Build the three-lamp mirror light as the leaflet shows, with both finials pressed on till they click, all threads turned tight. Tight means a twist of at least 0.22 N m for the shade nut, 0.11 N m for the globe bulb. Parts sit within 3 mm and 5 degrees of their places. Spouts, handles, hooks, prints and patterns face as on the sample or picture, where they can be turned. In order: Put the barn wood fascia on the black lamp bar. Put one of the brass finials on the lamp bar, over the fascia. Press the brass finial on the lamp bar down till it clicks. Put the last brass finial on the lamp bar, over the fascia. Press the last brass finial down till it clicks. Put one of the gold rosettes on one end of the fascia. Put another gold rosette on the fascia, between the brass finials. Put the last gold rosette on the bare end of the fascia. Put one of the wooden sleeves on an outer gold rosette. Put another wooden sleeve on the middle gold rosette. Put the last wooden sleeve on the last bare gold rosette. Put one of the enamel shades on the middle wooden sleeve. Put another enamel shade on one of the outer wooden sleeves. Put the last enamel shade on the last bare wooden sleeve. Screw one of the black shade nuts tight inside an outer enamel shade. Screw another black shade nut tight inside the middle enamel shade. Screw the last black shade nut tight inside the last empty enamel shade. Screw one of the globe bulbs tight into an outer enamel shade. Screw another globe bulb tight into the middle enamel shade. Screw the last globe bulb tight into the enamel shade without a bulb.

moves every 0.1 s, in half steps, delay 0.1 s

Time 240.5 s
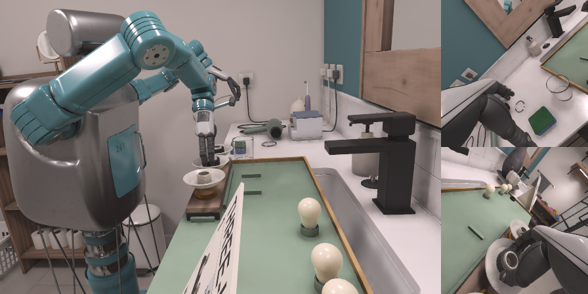C516 R486565446499600500479500402042t516517624i524575626m506574625e461484417 L500536544500600500401500513096t515512623i521394624m504394625e436514603

R503496501502548499500e477482554
R504496500500520500500t501524495m500490497
R502496499500504500500
hold
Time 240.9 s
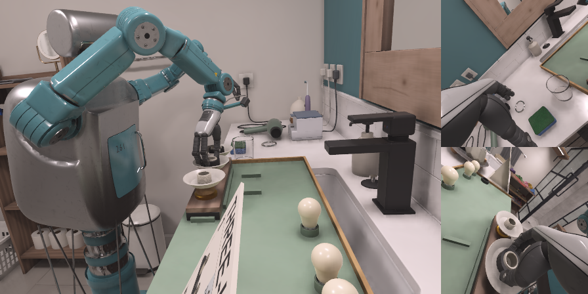C516 R486565447500600500445500416042t515517624i524575626m506574626e456479429 L500536544500600500401500513096t515512623i521394624m504394625e437514603

Rt502521496i498489498m500490497
R502496499500496500500t501510499i499495499m500495499
R502498499500492500500t500499500i501500500m500501500
R502498499500484500500i501501500e503500489
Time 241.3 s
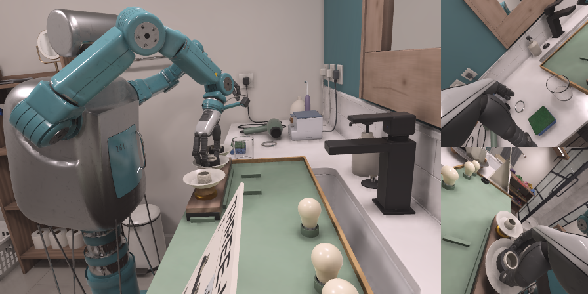C516 R486565446500600500446500416044t515516625i524575626m506575626e456479429 L500536544500600500401500513096t515512623i521394624m504394625e437514603

R500498500500472500500t500499500i500502500m500502500e505500481
R500500500500454500500t500499500i500502500m500502500e508502471
R500500500500436500500t500497500i500504500m500504500e512504458
R498500501500418500500t500495500i500505500m500506500e518514442
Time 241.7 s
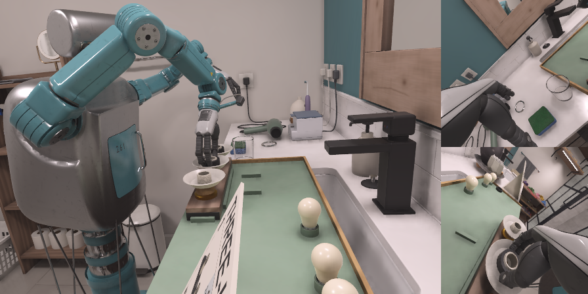C516 R487565446500600500470500405048t515514625i524578626m506578626e456479425 L500536544500600500401500513096t515512623i521394624m504394625e437515603

R500500500500402500500t500496500e519520425
R502500499500392500500t500498500
R502500499500390500500
R498498501500390500500t500501500e491496424
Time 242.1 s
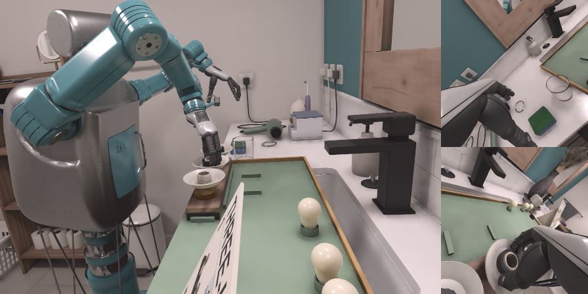C516 R487565446500600500541500409057t515510625i524582626m506583626e459481412 L500536544500600500401500513096t515512623i521394624m504394625e437515603

R498500501500390500500e492510404
R502502499502390499500
R503500501500390500500
R500498500500390500500e464520393
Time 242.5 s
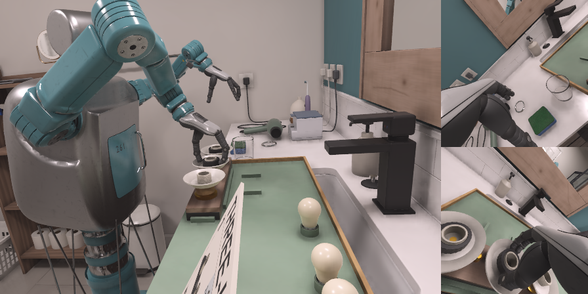C516 R487565446500600500595500468056t515511625i524582626m506583626e456482393 L500536544500600500401500513096t515512623i521394624m504394625e436515603

R500500500500390500500
R499500498500396500500e457522411
R501502497501406502500
R502500499501414502500
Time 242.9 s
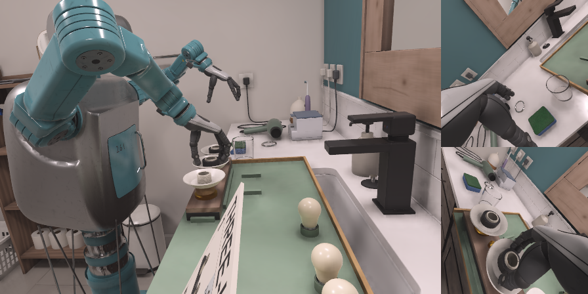C516 R486565446500600499590500544056t515511625i524582626m506583626e449486373 L500536544500600500401500513096t515512623i521394624m504394625e436515603

R503500501500426500500
R504498500502434499500e497530476
R503498501500436500500e509562469
R502500499500430500500e521596469
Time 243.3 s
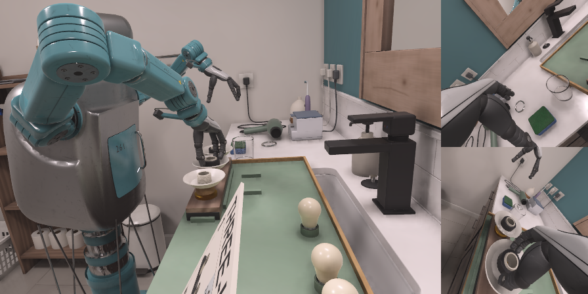C516 R487565447500600500555500584056t515511625i524582626m506583626e445490366 L500536544500600500401500513096t515512623i521394624m504394625e436514603

R500502500500422500500e529610482
R499502498500418500500e533606501
R500502500500406500500
R500498500500394500500
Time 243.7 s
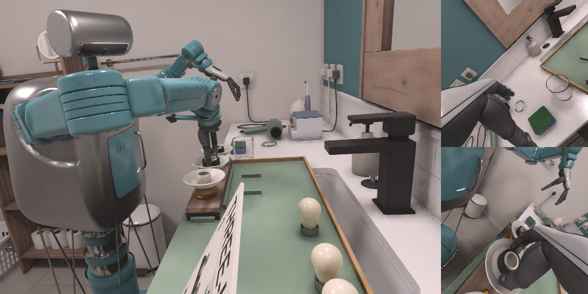C516 R487565446499600499501501600056t515511625i524582626m506583626e450511362 L500536544500600500401500513096t515512623i521394624m504394625e437515603

R498500501502388499500
R501500502500388500500e552514581
R501502502499388498500
R499500503499388498500e544488595
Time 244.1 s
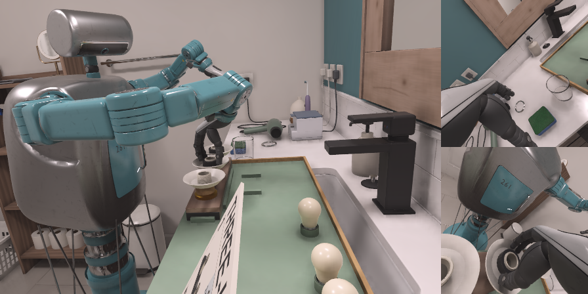C516 R487565446499600500428499570056t515511625i524582626m506583626e461519375 L500536544500600500401500513096t515512623i521394624m504394625e437514603

R500502500499388498500
R502500499496388498500e526478588
R500500500496388498500e514446583
R500498500498388497500e506432574
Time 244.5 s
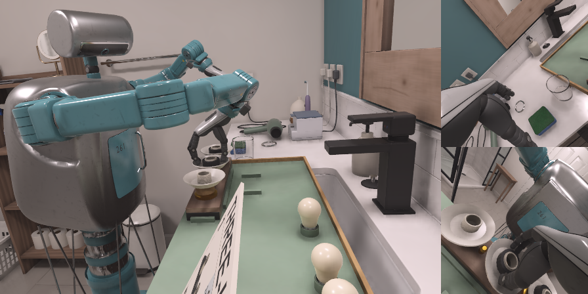C516 R487565447499600501400499495056t515511625i524582626m506583626e469517394 L500536544500600500401500513096t515512623i521394624m504394625e437515603

R500498500499390498500e499442559
R502502499499392498500e496454543
R502500499500404500500
R500500500500424500500e497480514
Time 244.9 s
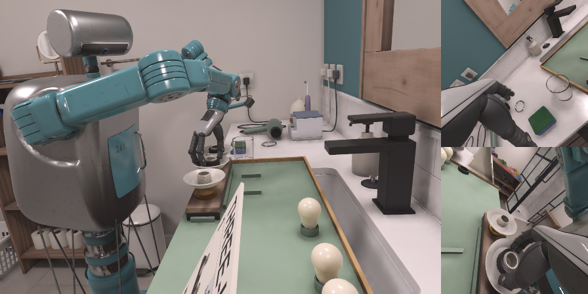C516 R487565447500600500434500425056t515511625i524582626m506583626e469505407 L500536544500600500401500513096t515512623i521394624m504394625e437515603

R500500500500456500500
hold
hold
R500500500500506500500t500502500i499498500m500497500
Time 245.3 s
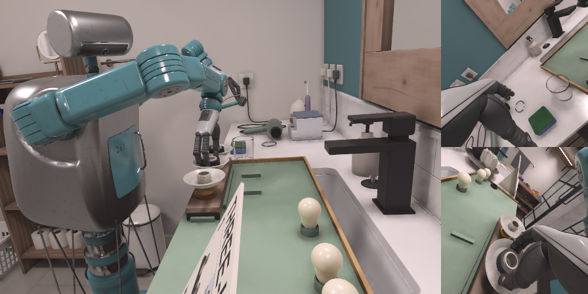C516 R487565446500600500457500410056t515511625i524582626m506583626e469503408 L500536544500600500401500513096t515512623i521394624m504394625e437515603

R500500500500510500500t500505500i499495500m500494500
R500500500500518500500i500495500
R500500500500528500500t500504500i500495500m500494500
R500500500500548500500t500504500i500494500m500494500
